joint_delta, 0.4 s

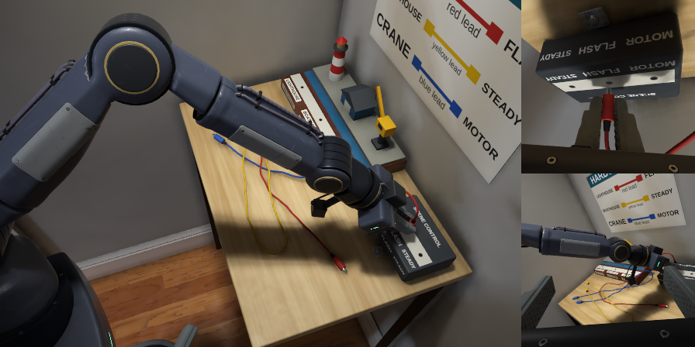R joints 13 -11 0 144 97 54 56, 366 -107 1135, 66 75 -7, 69 -64 -34, 110. L joints -3 58 5 74 -32 9 1, 719 73 880, 64 -30 -71, 43 90 0, 12. Torso joints 501. Camera 363 -184 1545, 18 55 -81, 94 -34 -2

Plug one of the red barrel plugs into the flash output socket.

R500500500500500500500500 L500511493500500487502488
